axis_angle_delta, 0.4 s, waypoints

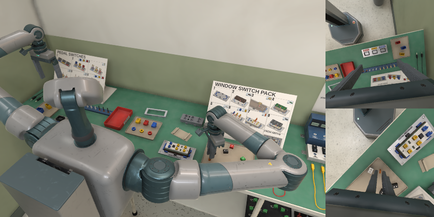R 481 -317 55, 0 0 -100, 75 66 0, 16. L 436 588 301, 0 0 -100, 0 100 0, 128. Base. Camera -295 -442 992, 69 34 -64, 42 -91 -3

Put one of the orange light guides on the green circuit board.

right position: 0.1 0.1 -1.8; rotation: 0.02 0.21 0.98 0.5
left position: 0.0 0.0 0.0
base: 0.0 0.0 0.0
